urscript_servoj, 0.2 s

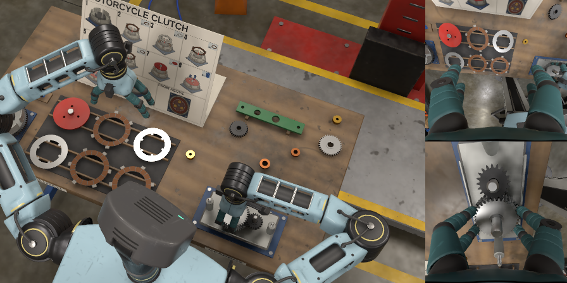R joints 84 48 -92 133 -98 88 95, 328 -121 54, 0 0 -100, -99 16 0, 63, tips 19 -39 131, 19 41 131, -19 39 131, -19 -38 131. L joints 127 47 -97 98 -62 106 -36, 433 199 308, 0 0 -100, 0 -100 0, 112, tips 19 66 131, 19 -66 131, -19 -66 131, -19 66 131. Torso joints 684. Base. Camera -161 -191 1466, 43 12 -90, 29 -96 1
servoj([1.4655, 0.8381, -1.6083, 2.3277, -1.7044, 1.5362, 1.6575]) # right
rq_move(111) # right
set_thumb([0.019, -0.039, 0.131]) # right
set_index([0.019, 0.041, 0.131]) # right
set_middle([-0.019, 0.039, 0.131]) # right
set_ring([-0.019, -0.038, 0.131]) # right
servoj([2.2114, 0.8235, -1.6927, 1.7180, -1.0851, 1.8443, -0.6336]) # left
rq_move(0) # left
set_thumb([0.019, 0.066, 0.131]) # left
set_index([0.019, -0.066, 0.131]) # left
set_middle([-0.019, -0.066, 0.131]) # left
set_ring([-0.019, 0.066, 0.131]) # left
set_torso([0.684])
set_base([0.000, 0.000, 0.0000])

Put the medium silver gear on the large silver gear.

servoj([1.4634, 0.8352, -1.6125, 2.3293, -1.7164, 1.5357, 1.6713]) # right
rq_move(143) # right
set_thumb([0.019, -0.033, 0.130]) # right
set_index([0.019, 0.031, 0.130]) # right
set_middle([-0.019, 0.030, 0.130]) # right
set_ring([-0.019, -0.030, 0.130]) # right
servoj([2.2103, 0.8227, -1.6933, 1.7158, -1.0858, 1.8442, -0.6352]) # left
set_base([0.000, 0.000, 0.0001])
